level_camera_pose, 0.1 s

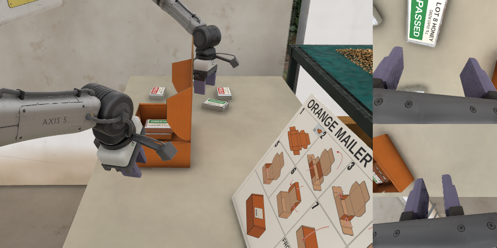R -104 398 598, 18 90 41, -23 44 -87, 24. L 68 451 1178, 0 100 0, -42 0 -91, 86. Base. Camera 539, 0 46 89, 100 -1 0
R474600399518590541477544413024 L517613545500600500458500409086 B500500500

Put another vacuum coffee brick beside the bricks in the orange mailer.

R474600399517590541477544413024 L526620547500600500454500411086
